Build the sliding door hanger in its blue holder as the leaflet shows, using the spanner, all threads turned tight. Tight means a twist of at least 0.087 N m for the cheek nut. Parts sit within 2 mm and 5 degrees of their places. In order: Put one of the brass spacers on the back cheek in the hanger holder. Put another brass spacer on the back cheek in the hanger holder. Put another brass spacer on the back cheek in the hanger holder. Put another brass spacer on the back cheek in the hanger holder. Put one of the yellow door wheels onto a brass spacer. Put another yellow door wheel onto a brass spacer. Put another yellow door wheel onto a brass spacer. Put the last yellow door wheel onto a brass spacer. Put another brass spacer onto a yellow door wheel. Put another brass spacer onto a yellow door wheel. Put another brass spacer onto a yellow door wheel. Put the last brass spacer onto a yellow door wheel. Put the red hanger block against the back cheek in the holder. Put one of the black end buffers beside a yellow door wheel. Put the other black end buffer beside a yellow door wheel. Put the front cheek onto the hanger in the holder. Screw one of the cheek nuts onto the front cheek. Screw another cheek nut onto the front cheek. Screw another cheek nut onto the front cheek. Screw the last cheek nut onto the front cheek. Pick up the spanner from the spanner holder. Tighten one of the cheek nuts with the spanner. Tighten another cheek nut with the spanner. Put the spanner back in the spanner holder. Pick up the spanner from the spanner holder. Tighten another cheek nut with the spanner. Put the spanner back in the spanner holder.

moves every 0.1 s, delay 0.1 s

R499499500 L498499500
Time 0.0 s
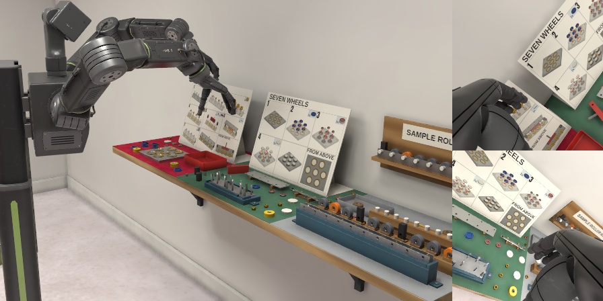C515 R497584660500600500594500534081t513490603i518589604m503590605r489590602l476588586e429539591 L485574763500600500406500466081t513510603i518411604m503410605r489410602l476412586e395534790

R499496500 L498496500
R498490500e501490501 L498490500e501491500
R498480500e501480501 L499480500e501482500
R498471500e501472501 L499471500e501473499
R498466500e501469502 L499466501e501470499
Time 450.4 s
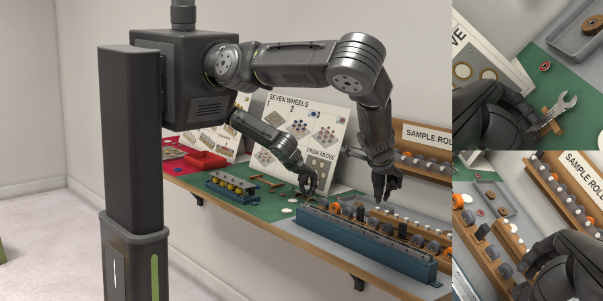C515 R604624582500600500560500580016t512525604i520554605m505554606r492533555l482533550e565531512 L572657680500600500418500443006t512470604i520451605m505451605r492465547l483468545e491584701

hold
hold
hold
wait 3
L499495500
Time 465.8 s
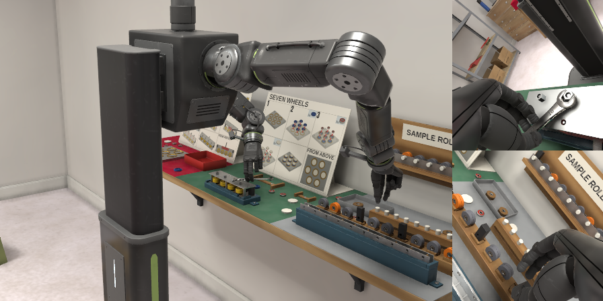C515 R604623582500600500560500580016t512525604i520554605m505554606r492533555l482533550e565531512 L526644684509599494514505599006t512470604i520451604m505452605r492465547l483468545e474554724

L507494501
L503489501500499500500
L499484504500493500500
L495480509501485501500
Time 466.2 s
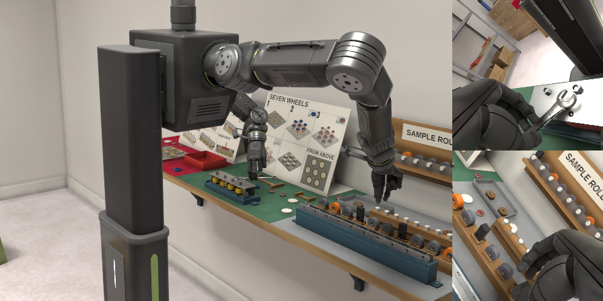C515 R604624582500600500560500580016t512525604i520554605m505554606r492533555l482533550e565531512 L529643684509599494514505599006t512470604i520451604m505452605r492465547l483468545e476554723

L491479516501474502500
L487481521501465504500
L485490526501456505500e456488510
L484500528500451506500e455498507
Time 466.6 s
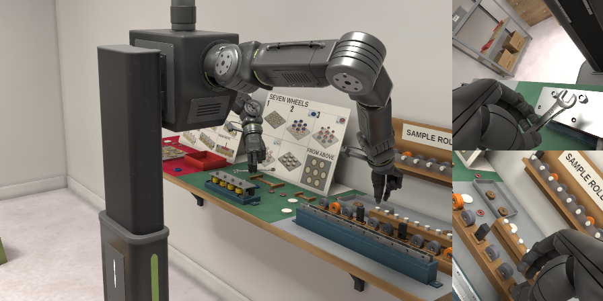C515 R604624582500600500560500580016t512525604i520554605m505554606r492533555l482533550e565531512 L527637688508600497493503600006t512470604i520451604m505452605r492465547l483468545e469548726

L485511527500449506500e458507504
L486518525499452505500e465508502
L488520520499459503500e475511500
L491518515499468501500e481507500
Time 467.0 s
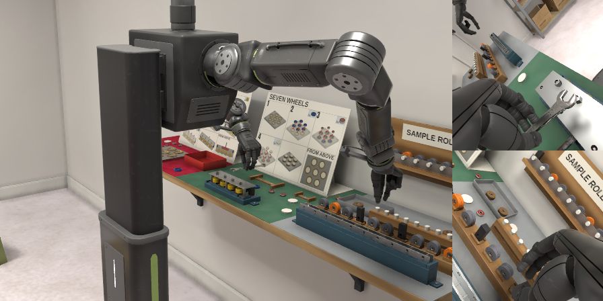C515 R603623582500600500560500580016t512525604i520554605m505554606r492533555l482533550e565531512 L523639697502600500444501583006t512470604i520451604m505452605r492465547l483468545e456548729

L494512509500479500500e488507499
L496506504500489500500e494503500
hold
hold
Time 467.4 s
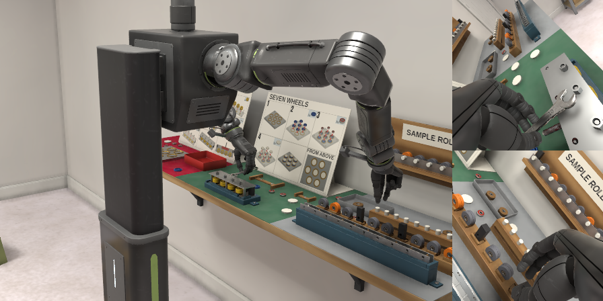C515 R604623582500600500560500580016t512525604i520554605m505554606r492533555l482533550e565531512 L521644700500600500423500564006t512470604i520451604m505452605r492465547l483468545e451550729

hold
hold
L499500499501500498500
L499501498503500496500
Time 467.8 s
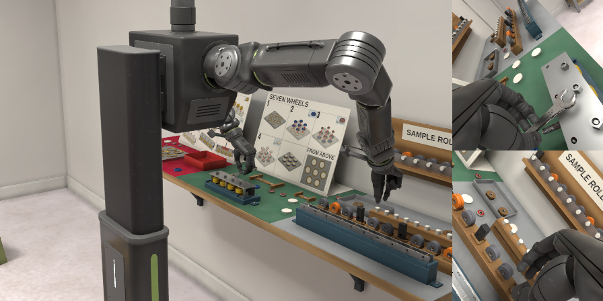C515 R604623582500600500560500580016t512525604i520554605m505554606r492533555l482533550e565530512 L520644701500600500423500563006t512470604i520451604m505452605r492465547l483468545e450550729

L498502497504500494500e493504499
L498501496504500493500
L498501497503500493500
L498500497
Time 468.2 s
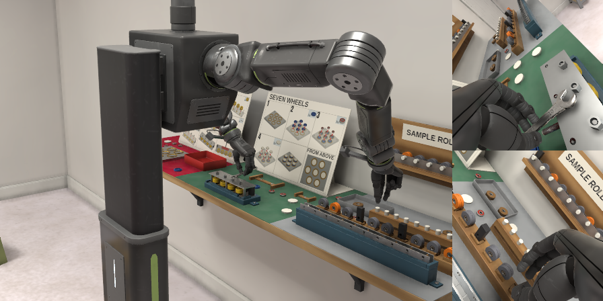C515 R604623582500600500560500580016t512525604i520554605m505554606r492533555l482533550e565531512 L521644700506600503423503563006t512470604i520451604m505452605r492465547l483468545e449551729

L498500496501500496500e494504499
L498499495e496504499
L497499494e496504499
L496499493e497501500
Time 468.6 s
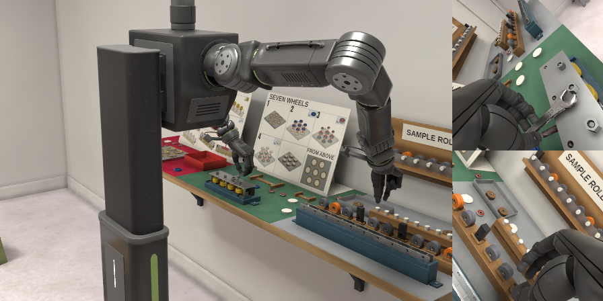C515 R604623582500600500560500580016t512525604i520554605m505554606r492533555l482533550e565531512 L520645699510599504423505563006t512470604i520451604m505452605r492465547l483468545e447552728

L496499493e498501500
L496500493e498504499
L498500494500503501500
L500500495500506501500
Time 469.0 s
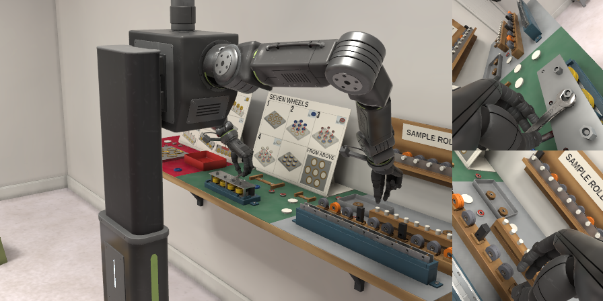C515 R604623582500600500560500580016t512525604i520554605m505554606r492533555l482533550e565531512 L519645697510599504423505563006t512470604i520451604m505452605r492465547l483468545e446552728

L503499495500510500500
L504499495500513500500
L505499494500515499500
L505499494500516499500
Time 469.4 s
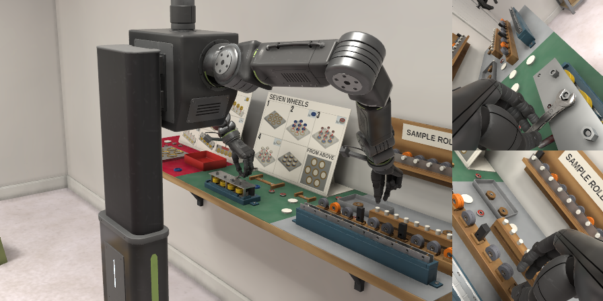C515 R604623582500600500560500580016t512525604i520554605m505554606r492533555l482533550e565531512 L520645696510599504430504571006t512470604i520451604m505452605r492465547l483468545e446554728

L504499493500514499500
L503499494500511500500
L502499496500507500500
hold
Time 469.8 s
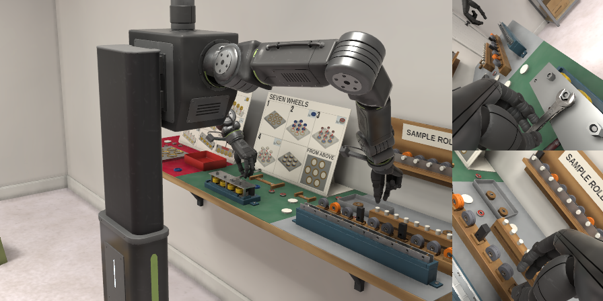C515 R604623582500600500560500580016t512525604i520554605m505554606r492533555l482533550e565531512 L522645694511599502441505580006t513470604i520451604m505452605r492465547l483468545e448557727

hold
hold
hold
L497499501500494500500
L496499503500489500500
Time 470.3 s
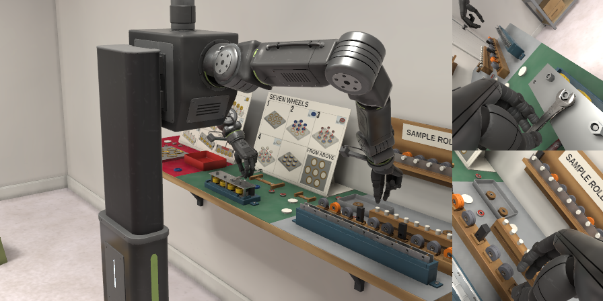C515 R603623582500600500560500580016t512525604i520554605m505554606r492533555l482533550e565531512 L522645694511599502442505582006t513470604i520451604m505452605r492465547l483468545e448557727

L496499504500489500500
L498499504
L501499505
L503500507
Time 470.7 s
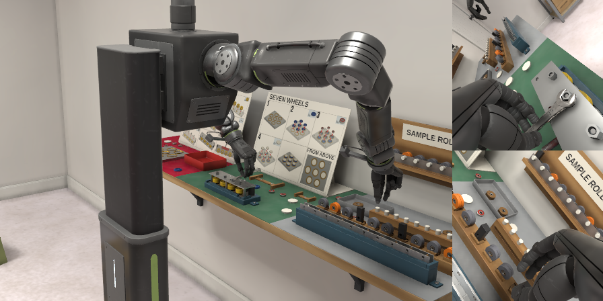C515 R604623582500600500560500580016t512525604i520554605m505554606r492533555l482533550e565531512 L521645695510599503435505576006t513470604i520451604m505452605r492465547l483468545e447556727

L504499509
L505497509
L503493507
L500489505500498500500
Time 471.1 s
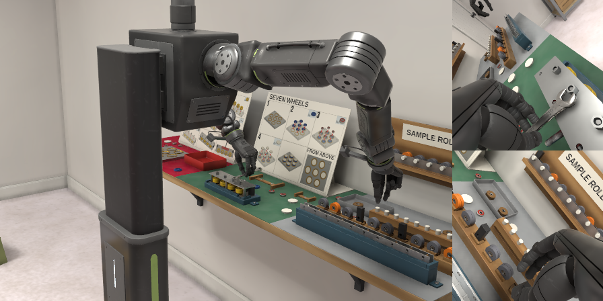C515 R604623582500600500560500580016t512525604i520554605m505554606r492533555l482533550e565531512 L523644698510599503434505575006t513470604i520451604m505452605r492465547l483468545e447557727

L494484505500492501500
L486480508500484501500
L476479512499473503500e468478500
L469480515497466503500e455485495
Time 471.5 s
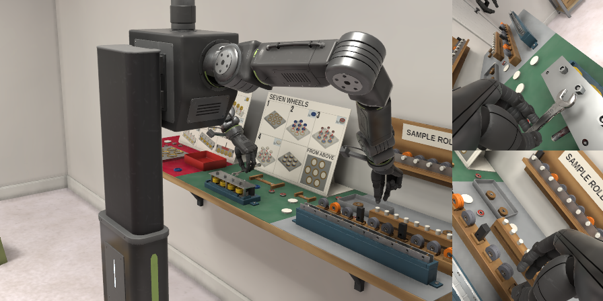C515 R604624582500600500560500580016t512525604i520554605m505554606r492533555l482533550e565531512 L522641700509599504430504571006t513470604i520451604m505452605r492465547l483468545e445553728

L472486513497468503500e457493493
L479492510497475502500e466502492
L487497505498483501500e476506493
L490501504499487501500e481510493
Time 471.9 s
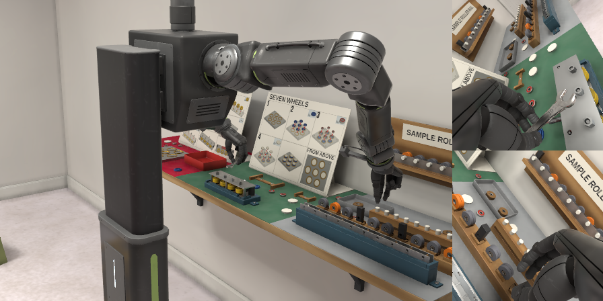C515 R603623582500600500560500580016t512525604i520554605m505554606r492533555l482533550e565531512 L514636704505600504411503545006t513470604i520451604m505452605r492465547l483468545e432550727

L493502502499489500500e480518490
L493502502499490500500e475526486
L491502503499490501500e473530483
L490502505499490501500e472533480
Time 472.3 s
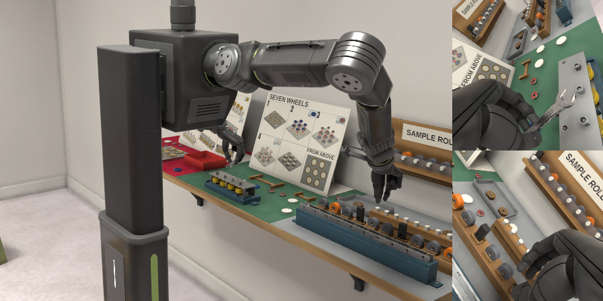C515 R604623582500600500560500580016t512525604i520554605m505554606r492533555l482533550e565531512 L512636705504600503406503533006t513470604i520451604m505452605r492465547l483468545e426555724

L489501507500489501500e472533477
L491501506500490500500e474536474
L490502507500489501500e474540469
L486507509499483501500e470555453
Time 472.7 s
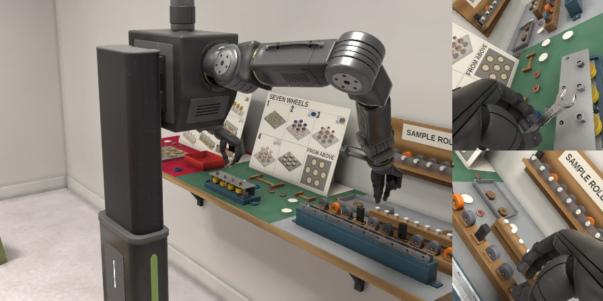C515 R603623582500600500560500580016t512525604i520554605m505554606r492533555l482533550e565531512 L509637706502600502403502523006t513470604i520451604m505452605r492465547l483468545e418565718

L478514513498473501500e468572429
L471519516498467502500e472577414
L469520517499468502500e480567414
L473517513500475502500e491548431
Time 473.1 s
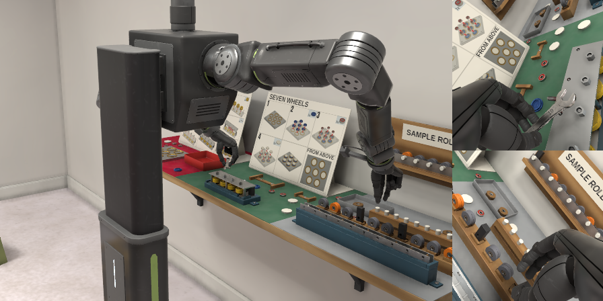C515 R604623582500600500560500580016t512525604i520554605m505554606r492533555l482533550e565531512 L506640709502600500400502503006t513470604i520451604m505452605r492465547l483468545e409583702

L483511507500484502500
hold
hold
L500500500501499500500
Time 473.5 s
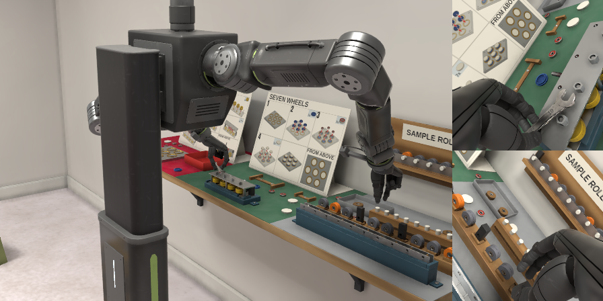C515 R603623582500600500560500580016t512525604i520554605m505554606r492533555l482533550e565531512 L499644712500600499402500481006t513470604i520451604m505452605r492465547l483468545e406595685

hold
hold
hold
L499500498502500499500
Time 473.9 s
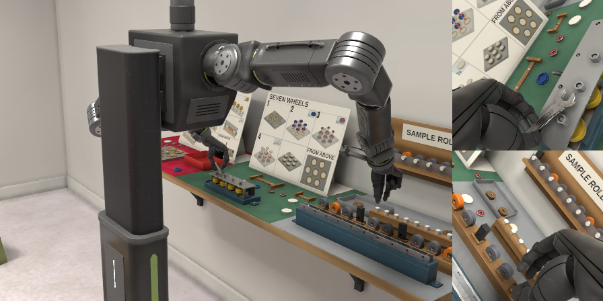C515 R603623582500600500560500580016t512525604i520554605m505554606r492533555l482533550e565531512 L499644712500600500402500480006t513470604i520451604m505452605r492465547l483468545e406595684

L499500496505500499500e500508486
L499501495507500498500e500511479
L499501494508500498500e502513475
L499501495507500499500e502512476
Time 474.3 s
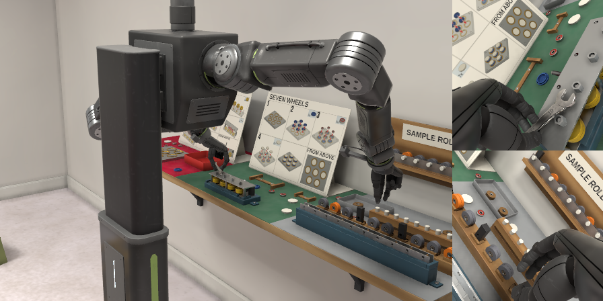C515 R603623582500600500560500580016t512525604i520554605m505554606r492533555l482533550e565531512 L499644711501600505402502480006t513470604i520451604m505452605r492465547l483468545e406597681

L500500496505500499500e504511479
L500500496e505510482
L501500495e506510483
L502500494e507510484
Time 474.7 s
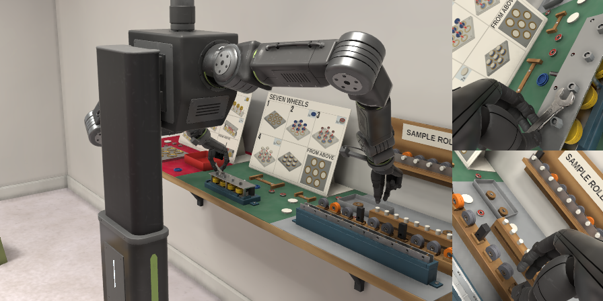C515 R603623582500600500560500580016t512525604i520554605m505554606r492533555l482533550e565531512 L499644710502599510402504480006t513470604i520451604m505452605r492465547l483468545e407600674

L502500493e508510484
L503499493e508509485
L502499494e508509486
L503499496501502500500e507507491
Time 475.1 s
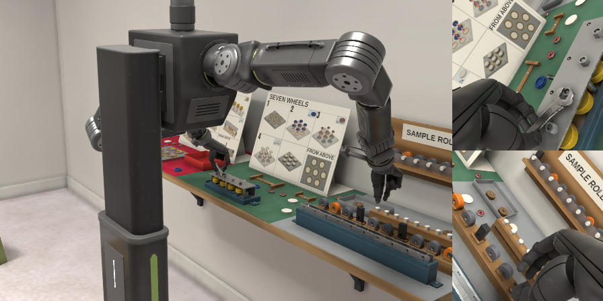C515 R603623582500600500560500580016t512525604i520554605m505554606r492533555l482533550e565531512 L500645708502599510402504480006t513470604i520451604m505452605r492465547l483468545e409603669

L503500498500506500500e506505498
L506500500500512500500e507503507
L508500501500518500500e506498519
L510499502500523500500
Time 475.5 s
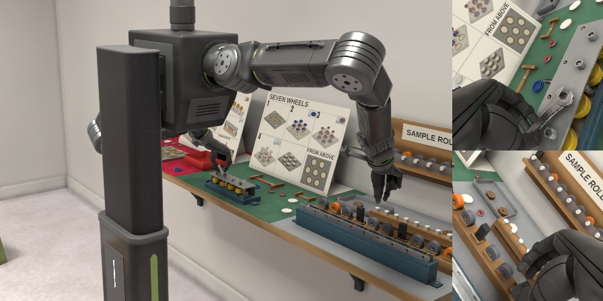C515 R603623582500600500560500580016t512525604i520554605m505554606r492533555l482533550e565531512 L502645708503599510401504487006t513470604i520451604m505452605r492465547l483468545e411605668

L511499501500525500500
L511499500500526499500
L511499500500525499500
L510499499500526499500
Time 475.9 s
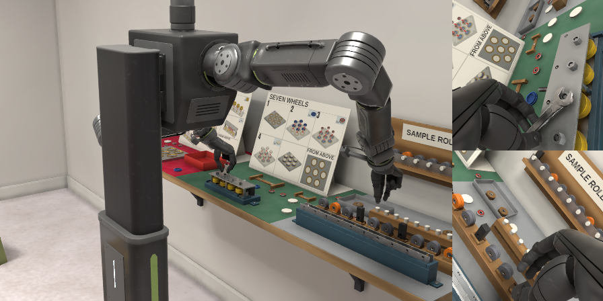C515 R604623582500600500560500580016t512525604i520554605m505554606r492533555l482533550e565531512 L505645708505599509401504513006t512470604i520451604m505452605r492465547l483468545e413603677

L510499498500525500500e509487536
L508499498500520500500e508488530
L505499498500514500500
L502499499499508500500
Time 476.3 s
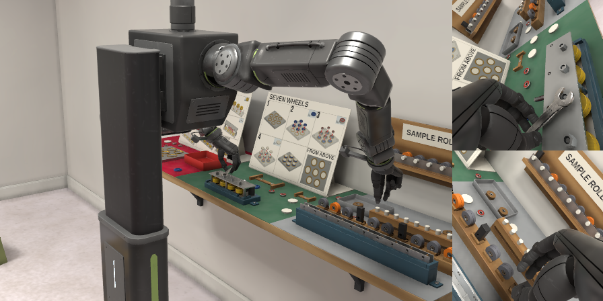C515 R604623582500600500560500580016t512525604i520554605m505554606r492533555l482533550e565531512 L509645707507599508407504537006t512470604i520451604m505452605r492465547l483468545e416600687

hold
hold
hold
hold
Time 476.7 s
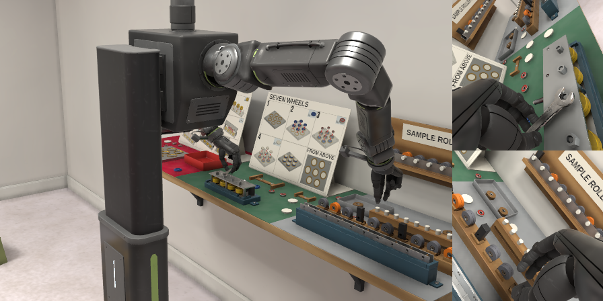C515 R603623582500600500560500580016t512525604i520554605m505554606r492533555l482533550e565531512 L509644707508599507409504542006t512470604i520451604m505452605r492465547l483468545e417599690

L501500499500503499500
L502500498500506499500
L504500497500512499500
L506500496500516500500
L507500496500519500500
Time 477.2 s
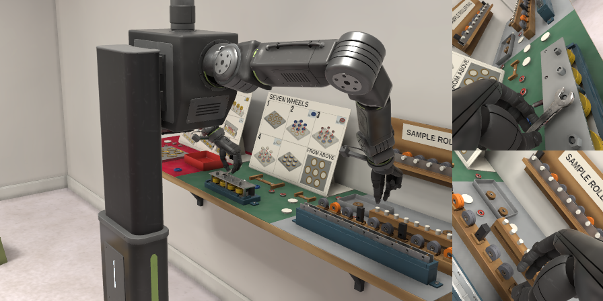C515 R603623582500600500560500580016t512525604i520554605m505554606r492533555l482533550e565531512 L510645706509599506412505548006t512470604i520451604m505452605r492465547l483468545e418598691

L508499495500521500500
L508499495500522500500e517495520
L508499494500522500500e517491523
L507499493500522500500e516488525
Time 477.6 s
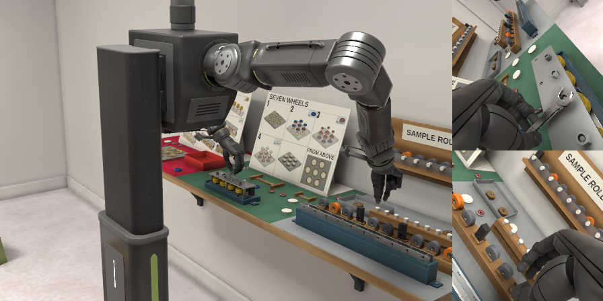C515 R604623582500600500560500580016t512525604i520554605m505554606r492533555l482533550e565531512 L513645705510599504425505566006t512470604i520451604m505452605r492465547l483468545e423598695

L506499493500521500500e517486524
L506499492500521500500e517487523
L505499492500521500500e518487521
L504499493500518499500e515490517
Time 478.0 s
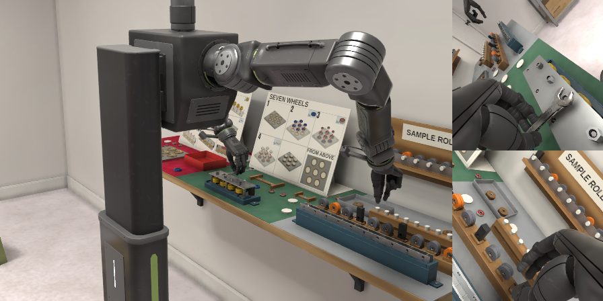C515 R604623582500600500560500580016t512525604i520554605m505554606r492533555l482533550e565531512 L515645702510599502442504581006t512470604i520451604m505452605r492465547l483468545e428594703

L502499495500513499500e512492512
Le507495507
L499499498500504500500
hold
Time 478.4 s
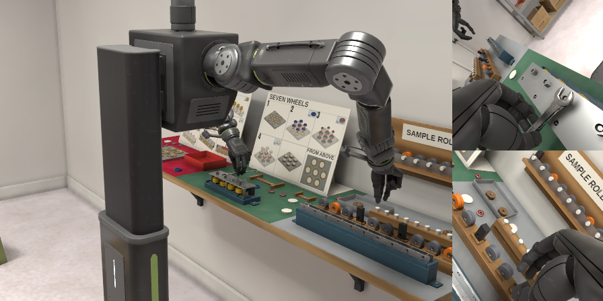C515 R604623582500600500560500580016t512525604i520554605m505554606r492533555l482533550e565531512 L516645701511599501453505588006t512470604i520451604m505452605r492465547l483468545e432591707

hold
L499500500
hold
hold
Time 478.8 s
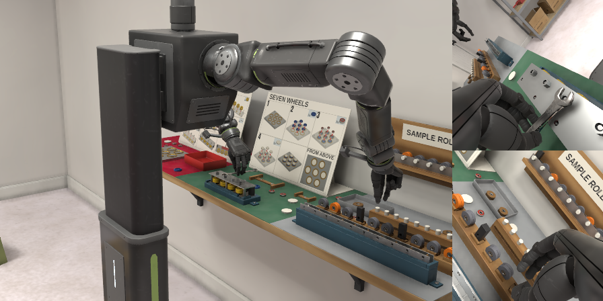C515 R604623582500600500560500580016t512525604i520554605m505554606r492533555l482533550e565531512 L516644701511599501454504589006t512470604i520451604m505452605r492465547l483468545e432591707

hold
hold
hold
hold
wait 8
